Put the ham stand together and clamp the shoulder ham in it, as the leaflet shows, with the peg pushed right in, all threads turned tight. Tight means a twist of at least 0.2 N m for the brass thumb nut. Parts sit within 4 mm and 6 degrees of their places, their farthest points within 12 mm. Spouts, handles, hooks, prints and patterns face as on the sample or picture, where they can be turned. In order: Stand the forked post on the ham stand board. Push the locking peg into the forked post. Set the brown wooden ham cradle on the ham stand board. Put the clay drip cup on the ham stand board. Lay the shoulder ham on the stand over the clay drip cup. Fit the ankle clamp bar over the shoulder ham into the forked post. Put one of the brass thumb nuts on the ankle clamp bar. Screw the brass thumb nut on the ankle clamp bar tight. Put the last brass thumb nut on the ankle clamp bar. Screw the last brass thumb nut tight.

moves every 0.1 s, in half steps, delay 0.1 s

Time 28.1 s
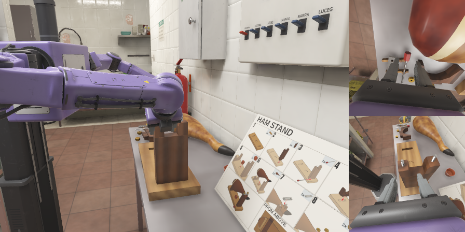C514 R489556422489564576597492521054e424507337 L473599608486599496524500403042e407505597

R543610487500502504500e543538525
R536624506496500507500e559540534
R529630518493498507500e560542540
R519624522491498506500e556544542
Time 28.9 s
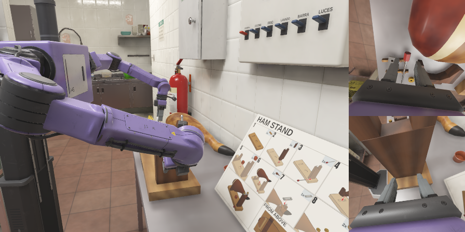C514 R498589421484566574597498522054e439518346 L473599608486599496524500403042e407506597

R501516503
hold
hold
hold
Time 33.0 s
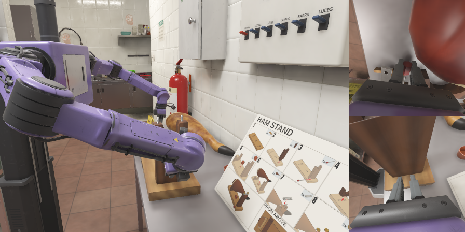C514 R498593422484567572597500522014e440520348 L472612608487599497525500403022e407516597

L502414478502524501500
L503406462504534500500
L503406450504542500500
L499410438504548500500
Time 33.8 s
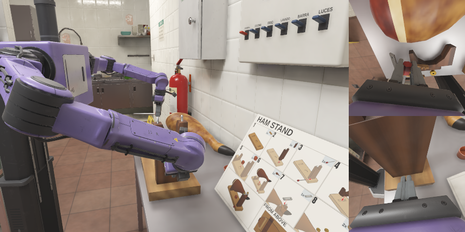C514 R498593422484567572597500522003e440520348 L472587595488599506488504401022e398509599

L478440396503550502500
L473446389502550504500
L472450383502550504500
L469456377500550504500
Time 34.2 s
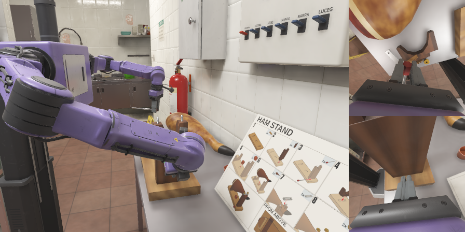C514 R498593422484567572597500522003e440520348 L469577579490599511461506408022e396508599

L466460373500550504500
L464464369500550504500
Re499500502 L462468368500550504500e552514492
L462474365500550504500
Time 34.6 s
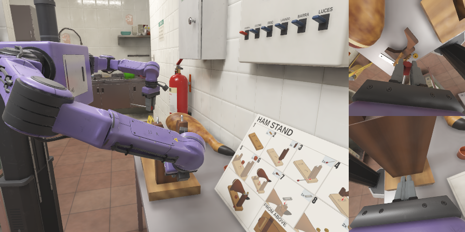C514 R498593422484567572597500522003e440520348 L464570559491599514438506422022e400508599

L460480364499550506500
L459484361497550505500
L459486361497550505500
L459490361498548503500
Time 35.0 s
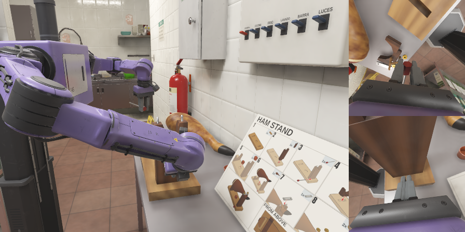C514 R498593422484567572597500522003e440520348 L457567538493598516419504442022e411511596

L458496360500548504500
L458500360498550503500
L458504360497550505500
L459508361497552505500e624530389
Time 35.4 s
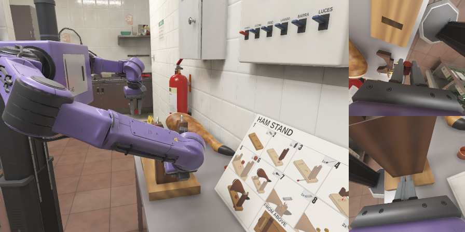C514 R498593422484567572597500522003e440520348 L451566516496598518406502466022e431515587

L461512362497550505500
L462516365497550505500
L463520366497550505500
L464524369497550505500
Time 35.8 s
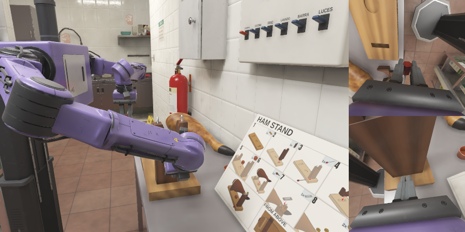C514 R498593422484567572597500522003e440520348 L444567494498598517400499493022e450520568

L465528372496550502500
L468532374496550502500e541524363
L469536377496552502500
L471542380496552502500
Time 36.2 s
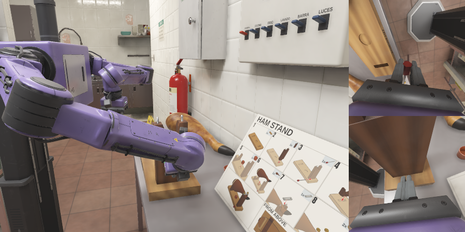C514 R498593422484567572597500522003e440520348 L439571474501599517402497520022e460522546

L472546386496552502500
L475550392496550502500
L479552397496550502500
L483556402494550501500
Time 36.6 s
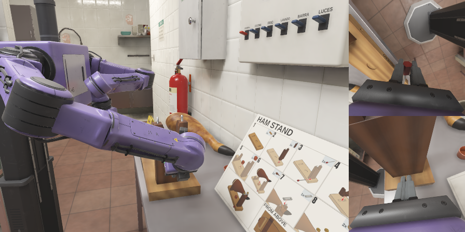C514 R498593422484567572597500522003e440520348 L434578456504599515412496547022e462525526

L486560406494550501500
L488564410496550500500
L491568416496550500500
L494572423497552498500e472530435
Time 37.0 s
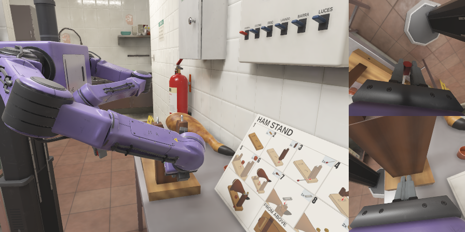C514 R498593422484567572597500522003e440520348 L431587441506599512428496569022e460527512

L497576430497552498500e471530444
L500580436497552498500
L506580442497550498500
L507578450497546498500
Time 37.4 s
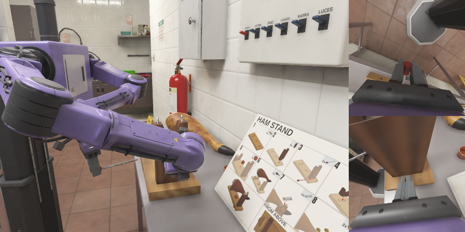C514 R498593422484567572597500522003e440520348 L430598429510599508450498586022e455531502

L510572461497542498500
L508558472497532498500e480526483
L506542483498522499500e484526492
L505524492498512499500e488524497
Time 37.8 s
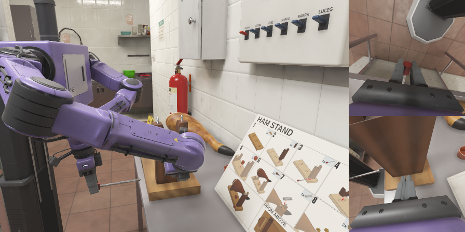C514 R498593422484567572597500522003e440520348 L430609422512599504472499596022e452535496

Le492520502
hold
hold
hold
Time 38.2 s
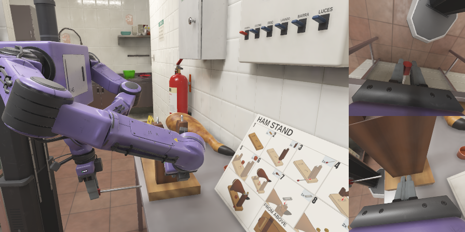C514 R498593422484567572597500522003e440520348 L431613421513599503477500597022e450539497

L500500500
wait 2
R498504503 L503500502501502498500
R497510508 L506502501
R496522514 L512504503
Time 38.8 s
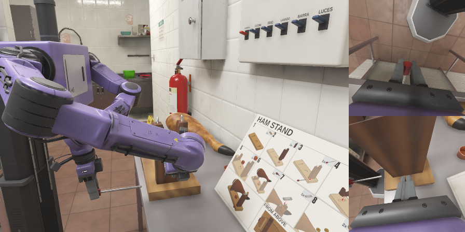C514 R498593422484567572597500522003e440520348 L431613421513599503477500597022e450539497

R496532518499498502500 L518506504
R493542522 L525506506
R495548523 L528506508
R494550520 L526504507
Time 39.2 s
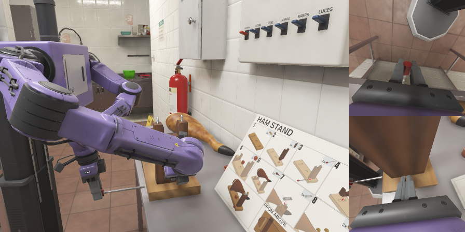C514 R497598425482567572597500523003e442522349 L434614421513599503478500597022e450539497

R496546514 L522502507
R497538508 L518500504501500498500
R498530503 L514498504
R499522502
